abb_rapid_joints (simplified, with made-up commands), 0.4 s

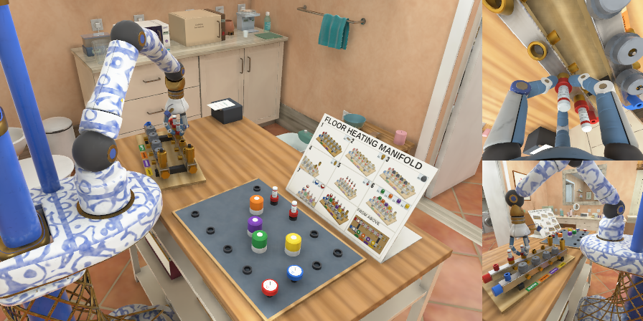R joints -42 39 -1 91 2 50 -64, 443 340 100, -1 1 -100, -23 97 2, 22, tips 0 -17 146, 16 10 146, -18 10 146. Torso joints 592. Base. Camera -97 -944 801, 47 71 -52, 84 -54 1
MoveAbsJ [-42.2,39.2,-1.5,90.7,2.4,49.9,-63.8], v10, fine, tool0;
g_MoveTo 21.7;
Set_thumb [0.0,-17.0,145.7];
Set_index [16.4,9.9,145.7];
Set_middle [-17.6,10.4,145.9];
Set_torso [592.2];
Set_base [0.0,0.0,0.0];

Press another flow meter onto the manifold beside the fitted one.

MoveAbsJ [-42.0,40.7,-1.3,91.0,2.4,48.1,-63.9], v20, fine, tool0;
g_MoveTo 6.3;
Set_thumb [0.0,0.3,137.4];
Set_index [-4.3,-2.3,133.1];
Set_middle [4.0,-2.7,133.2];
Set_torso [591.0];
Set_base [0.0,0.2,0.0];
